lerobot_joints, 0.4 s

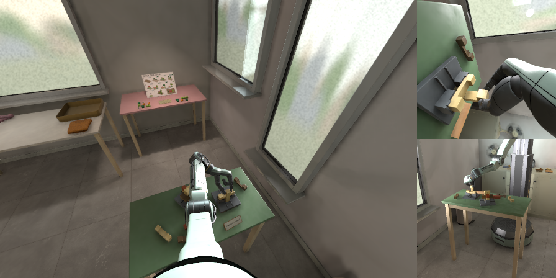R joints -2 38 46 -55 -109 51, 596 -150 879, -67 -27 -69, 32 -94 5, 7, tips 19 34 148, 21 72 150, 7 48 77, -14 45 71. Torso joints 693. Base. Head -4 40. Camera 115 -6 1683, 76 -5 -64, -6 -100 0
{"j1.pos": -2.3, "j2.pos": 38.3, "j3.pos": 46.5, "j4.pos": -54.5, "j5.pos": -109.0, "j6.pos": 50.9, "grip.pos": 6, "thumb_x.pos": 19.3, "thumb_y.pos": 34.0, "thumb_z.pos": 148.2, "index_x.pos": 21.2, "index_y.pos": 72.1, "index_z.pos": 149.9, "middle_x.pos": 7.2, "middle_y.pos": 48.2, "middle_z.pos": 77.0, "ring_x.pos": -13.5, "ring_y.pos": 45.4, "ring_z.pos": 70.7, "t1.pos": 692.7, "forward.pos": 0.0, "left.pos": 0.0, "turn_left.pos": 0.0, "pan.pos": -3.6, "tilt.pos": 40.0}

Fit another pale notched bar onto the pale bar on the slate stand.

{"j1.pos": -2.4, "j2.pos": 39.0, "j3.pos": 45.3, "j4.pos": -54.3, "j5.pos": -108.7, "j6.pos": 51.4, "grip.pos": 0, "thumb_x.pos": 21.6, "thumb_y.pos": 55.1, "thumb_z.pos": 141.5, "index_x.pos": 24.6, "index_y.pos": 52.0, "index_z.pos": 142.1, "middle_x.pos": 6.8, "middle_y.pos": 48.9, "middle_z.pos": 77.4, "ring_x.pos": -13.5, "ring_y.pos": 45.6, "ring_z.pos": 71.2, "t1.pos": 692.7, "forward.pos": 0.0, "left.pos": 0.0, "turn_left.pos": 0.0, "pan.pos": -3.6, "tilt.pos": 40.2}
